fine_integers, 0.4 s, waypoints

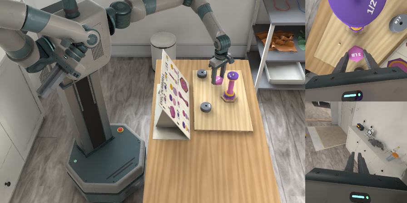R 360 -323 535, -3 -85 -52, -99 -6 16, 14. L 454 599 66, 0 0 -100, -6 -100 0, 58. Base. Camera 1234 -529 1290, -54 44 -72, 67 74 -5
36003,-32269,53526,16843,-14478,7810,1376,45422,59885,6612,-31352,1015,-34,5759,0,0,0

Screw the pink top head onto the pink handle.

36023,-32350,53499,16849,-14463,7820,1376,45422,59885,17612,-28010,-14134,6,4757,2,62,-12
